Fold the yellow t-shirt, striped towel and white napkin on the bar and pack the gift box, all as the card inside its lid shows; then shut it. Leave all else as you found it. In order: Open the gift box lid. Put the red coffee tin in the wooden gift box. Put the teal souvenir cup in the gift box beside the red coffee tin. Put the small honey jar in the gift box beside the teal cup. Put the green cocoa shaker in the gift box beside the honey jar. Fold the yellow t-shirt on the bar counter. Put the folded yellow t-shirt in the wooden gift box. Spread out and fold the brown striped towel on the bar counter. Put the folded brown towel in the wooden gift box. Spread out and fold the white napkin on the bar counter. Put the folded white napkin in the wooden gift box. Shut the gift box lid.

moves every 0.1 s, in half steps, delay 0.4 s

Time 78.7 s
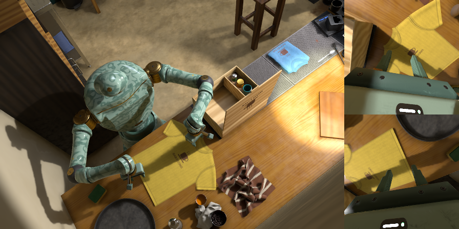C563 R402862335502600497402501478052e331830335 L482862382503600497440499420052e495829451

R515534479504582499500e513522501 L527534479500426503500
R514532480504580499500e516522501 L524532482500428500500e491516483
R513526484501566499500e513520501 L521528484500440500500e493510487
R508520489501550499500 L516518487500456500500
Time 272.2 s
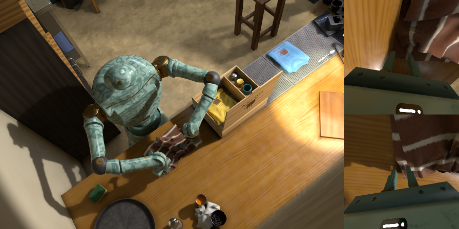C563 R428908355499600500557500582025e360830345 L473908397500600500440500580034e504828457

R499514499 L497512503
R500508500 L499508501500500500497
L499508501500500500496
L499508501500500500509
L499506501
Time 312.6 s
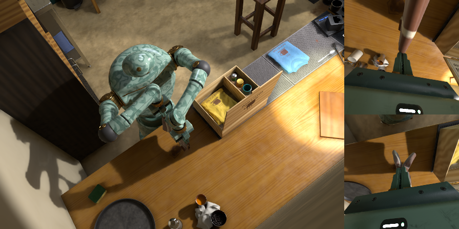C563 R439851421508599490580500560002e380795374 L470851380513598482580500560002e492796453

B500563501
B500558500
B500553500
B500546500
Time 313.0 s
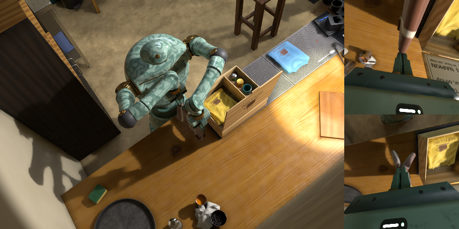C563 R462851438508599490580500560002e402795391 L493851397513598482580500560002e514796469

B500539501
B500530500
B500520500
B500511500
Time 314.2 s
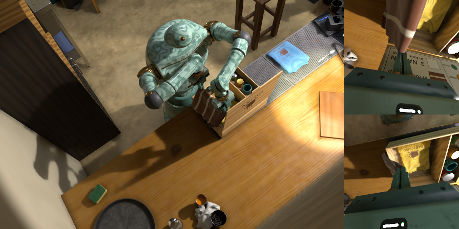C563 R490851459508599490580500561002e433795414 L521851418513598482580500560002e545796493

R514516514 L516516513
R520520517 L520520517
R521524518 L521524518
R520524517 L521524518
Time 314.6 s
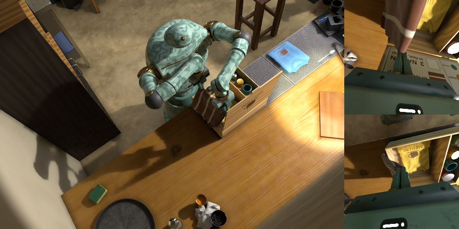C563 R491852459508599490580500561002e434795414 L521852418513598482580500560002e546796493

R520524517 L521524518
R520524517 L521522518
R521524518 L521524518
R521524518 L521524518
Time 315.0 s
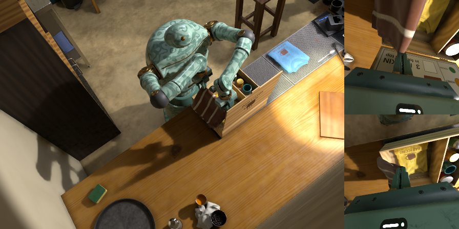C563 R495856462507599490580500561002e440797415 L525856422513598482580500560002e550797495

R520524517 L520524517
R517524517501500501500 L518524515
R518526515 L518528515
R518528515 L518528515
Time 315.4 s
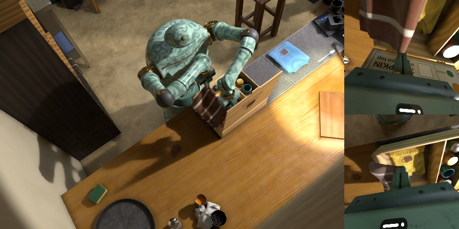C563 R499862466508599490579500561002e446799417 L530862425513598482580500560002e556799498

R518528515 L517528514
R516528515 L517526514
R516528515503500500500 L518528515
R517528514 L517528514
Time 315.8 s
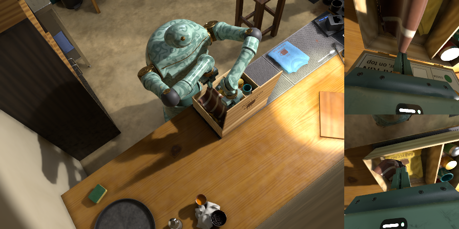C563 R503867469507599491580500561002e452802419 L534867429513598482580500560002e560802501

R517528514 L517528514500498500500
R517528514 L517526514
R517528514 L518528515
R518528515 L517530514
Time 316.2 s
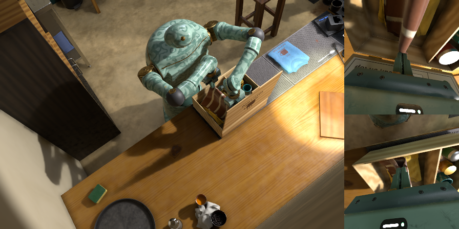C563 R507873472506599492580500561002e458805420 L538873432513598482580500560002e564804503

R517528514 L517528514
R517528514 L517526514
R517528514501500501500 L517528514
R517528514 L517530514
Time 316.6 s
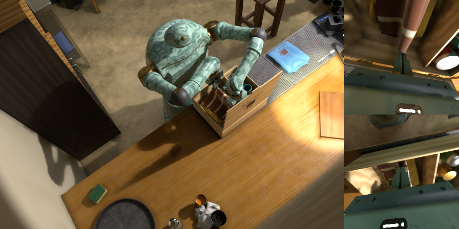C563 R510880475506599492580500561002e463809423 L541880435513598482579500561002e568807505

R517528514 L517528514
R517528514503500500500 L516526513
R513522513 L514522511
R509516508 L510516507
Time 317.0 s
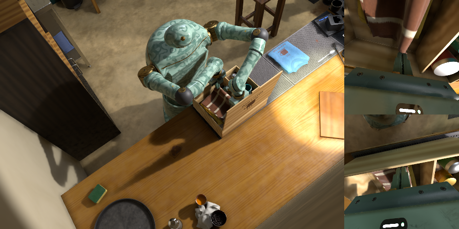C563 R514886478506600492580500561002e468813425 L545886437513598482579500561002e571810507

R504508504 L504506504
hold
hold
hold
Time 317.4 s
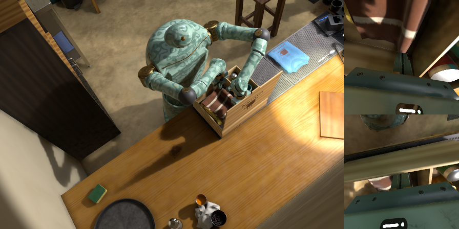C563 R517891480505600493580500561002e472817428 L548891440513598482579500561002e574813509

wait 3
R500502503 L503502503
R504504504 L504506504
R509508508 L510510507
R510510510499500501500 L511512508499500499500
R509510508 L509512508
R507508507 L506508506
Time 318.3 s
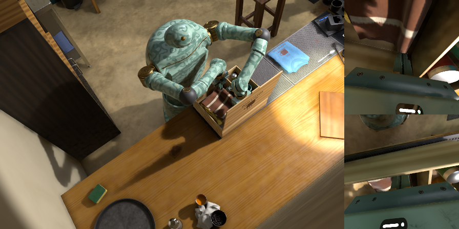C563 R518892481506600493579500561002e473818428 L549892440513598482579500561002e574814510

hold
L501500501
hold
hold
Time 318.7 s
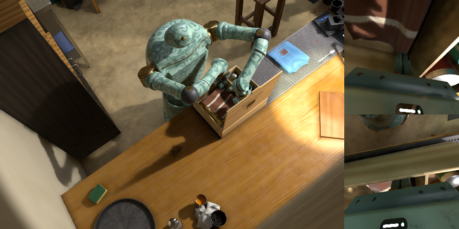C563 R520894482505600493579501561002e475819431 L551894442514597482579500561002e575815511

hold
R494500497501500499514 L494496497500500500514
R491498494501500499520 L491494494500502500520
R491492494 L490490493
R494480497 L493480499
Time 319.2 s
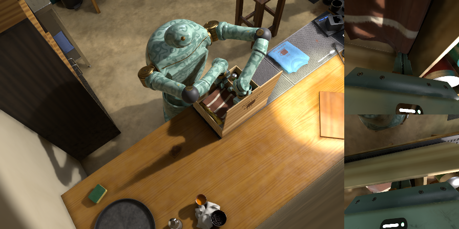C563 R520895483505600493579501561002e475819431 L551895442514597482579500561002e576816512

R497452500 L496452501
R499430501 L497430503
R499446501 L497446503
hold
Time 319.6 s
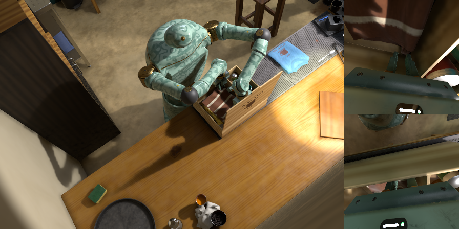C563 R519894482505600493579500561022e474819429 L550894441514597482580500560022e575815511

R500498500
hold
hold
hold
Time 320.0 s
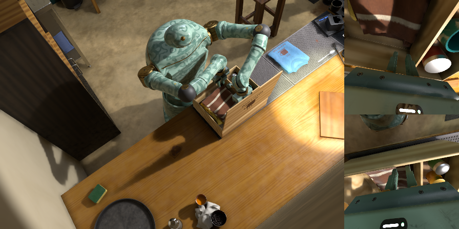C563 R519883482506600493579500561022e472813430 L550883441514597481580500560022e574809513

hold
hold
R500500503
hold
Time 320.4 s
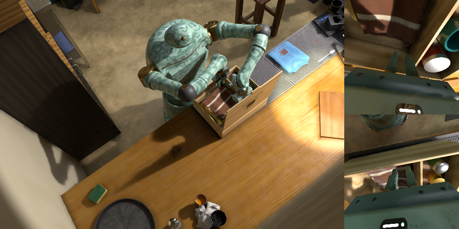C563 R519883482505600493580500561022e472813430 L550883441514597482580500560022e574809513

hold
hold
R497480497 L497484500
R493460493 L496466501501498499500
R487436490 L494444503
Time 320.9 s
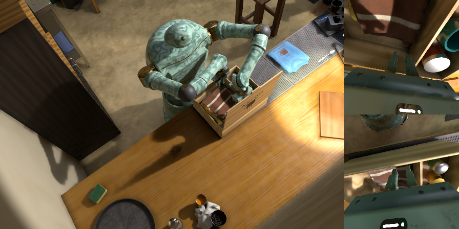C563 R519883482505600493579500561022e472813430 L550883441514597482580500560022e574809513

R483422486500498500500e472464492 L490432504
R477420475 L490430504501500501500
R469432463 L490442504
R459444451501500501500 L489450503503500503500
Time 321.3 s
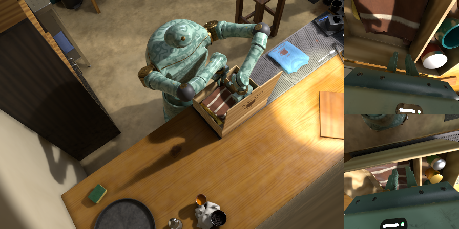C563 R518878481505600493580500561022e470810429 L549879441514597482579499561022e573808513

R452450444503500503500 L487456504
R449454441 L487458504503500503500
R449454441501500504500 L487460504504500501500
R450454442 L487460504
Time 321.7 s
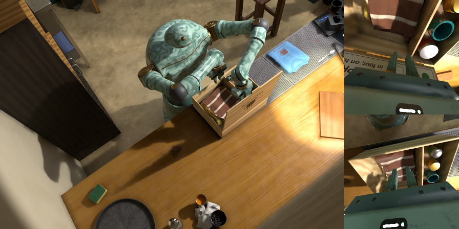C563 R513863474506600494579499561022e462803426 L548866442513598483579500561022e571801515

R452454444503500503500 L487460504503500503500
R460462452 L490466504
R472474466 L494476503
R484486482500500503500 L496488501
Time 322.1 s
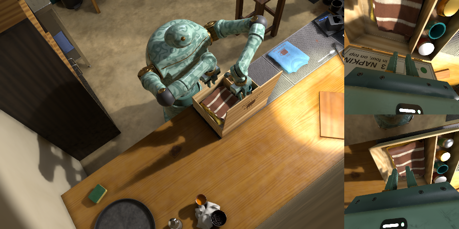C563 R503853462504600496579500561022e447798418 L545857443512598485579499561022e569797516

hold
L499498501
hold
hold
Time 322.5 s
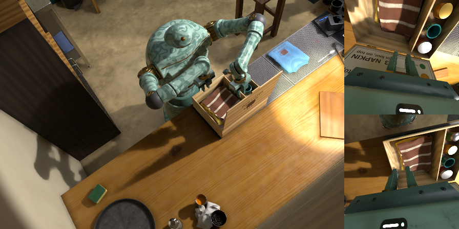C563 R496846453503600497579499561022e434796414 L543851443511598486579500561022e567794517

B501494500
B502483500
B504470501
B505459501
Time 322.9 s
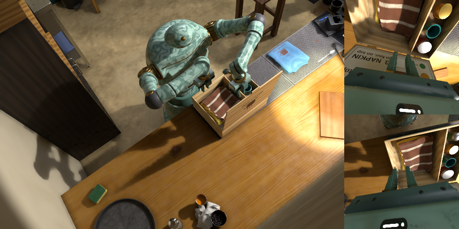C563 R495846452502600497579500561022e433795414 L543851443511598486579500561022e566794517

B507449501
B508441501
B509437501
B509434501
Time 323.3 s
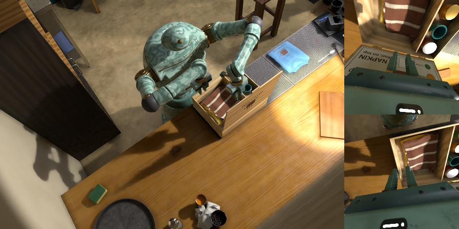C563 R490846447502600497579500561022e429795409 L537851438510598486579500561022e562794512

B509434502
B508436502
B507440501
B506448500
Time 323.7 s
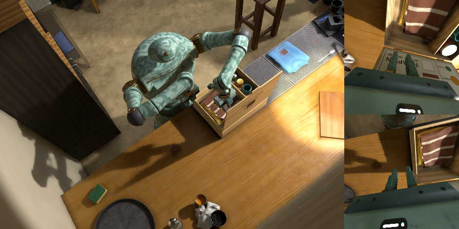C563 R472846429502600497579500562022e413795393 L520851420511598486579500561022e545794496

B506458501
B505469501
L504500504 B503481500
hold
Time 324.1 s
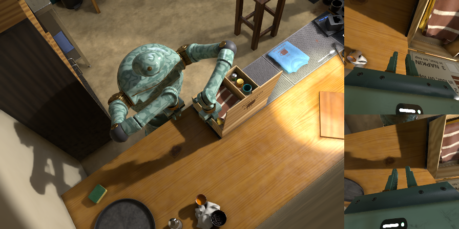C563 R453846410502600498579500562022e394795374 L501851402511598486579500561022e526794478

hold
hold
hold
hold
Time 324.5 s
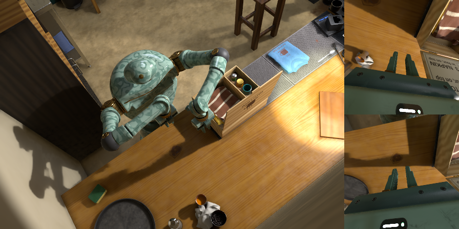C563 R445846402502600498578500562022e384796363 L493851393511598487579500562022e516794468

hold
hold
hold
hold
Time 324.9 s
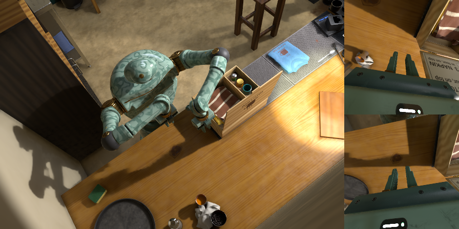C563 R446846403502600497578500562022e384795363 L493851394511598486579500562022e516794468

R499498484500514497503
R500496466500530494506
R500496446497546492500
R500494432497558489504
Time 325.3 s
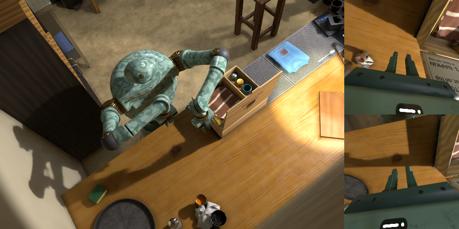C563 R446846403502600497578500562022e384795363 L493851394511598486579500562022e516794468

R500492424496566487500
R500494424497568489505
R501494422497568489500
R501494422496566487503
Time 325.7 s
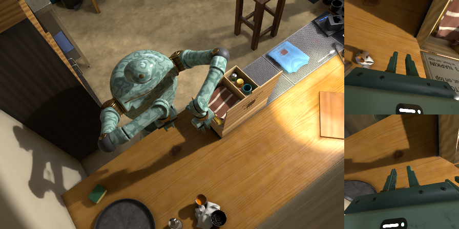C563 R446845394506600495591497541032e380796362 L493851394511598486579500561022e516794468

R501494422497566486500
R504498422499566484500
R514506426500564480500
R527514431500562477500
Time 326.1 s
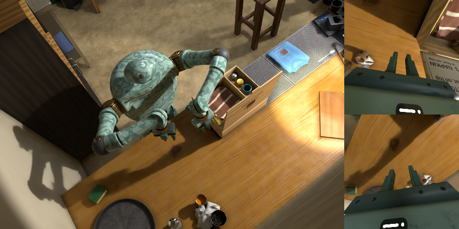C563 R446844378511599489599489494040e373798359 L493851394511598486579500562022e516794468

R531518432503562475500
R532518431503562475503
R531516429503562472500
R531516429501562473500
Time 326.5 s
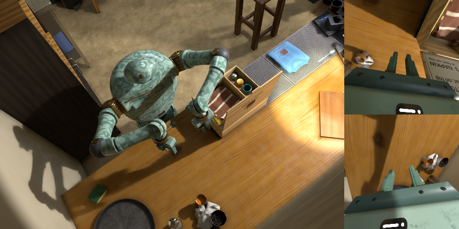C563 R448845362517597483583477449040e369801357 L493851394511598486579500562022e516794468

R531516429503564475500
R531518429504564473500
R532518431503562472500
R532520431503560472504
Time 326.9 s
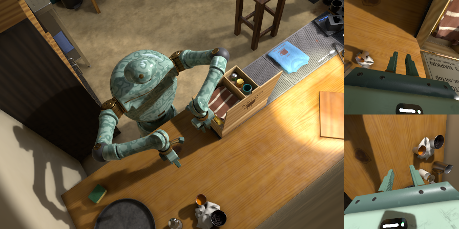C563 R455849347525594475547466419043e369807354 L493851394511598486579500562022e516794468

R539526435507558467500
R546534436508556463500
R549536439510556462500
R549538439508556460500
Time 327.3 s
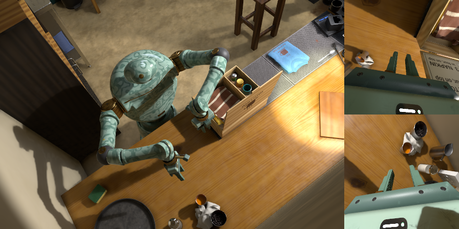C563 R461853332528589466499464407044e373813352 L493851394511598486579500562022e516794468

R549536439508554460500
R548536440510552462503
R539530452507544467500
R530522465504532476500
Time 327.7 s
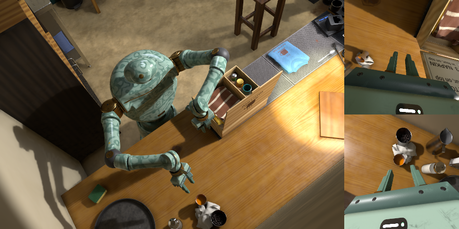C563 R471860318535584458453477415047e379822351 L493851394511598486579500562022e516794468

R517510483503516486500
hold
hold
hold
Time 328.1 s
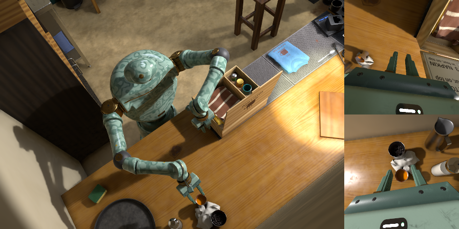C563 R479868307538578450424496435050e387832351 L493851394511598486579500562022e516794468

hold
hold
R496500499494492506500
R493504496489482511500
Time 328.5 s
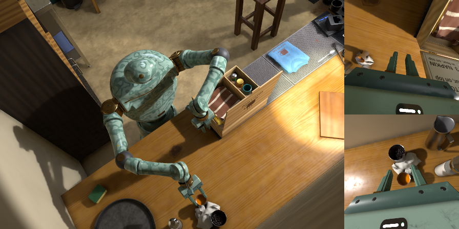C563 R481869305539577449421500439050e389834352 L493851394511598486579500561022e516794468

R490510490485470518500
R486514489480464523497
R486514489477460526500
R486514489477458526500
R486512489477458526500
